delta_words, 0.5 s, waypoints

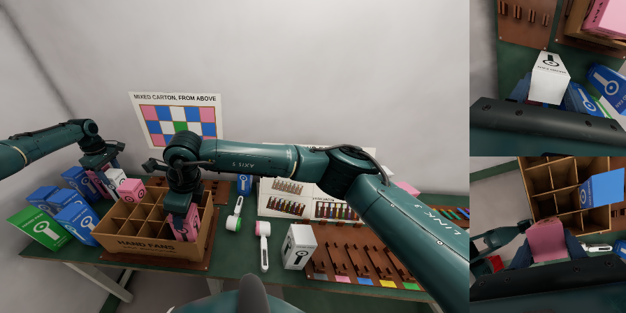R -137 366 246, -21 98 2, 8 -1 100, 55. L -491 433 462, 0 100 0, -9 0 -100, 56. Base. Head 5 36. Camera 577, 0 59 81, 100 0 0

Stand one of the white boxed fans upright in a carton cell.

R down 55 close 3 L right 0 close 3 B500500500
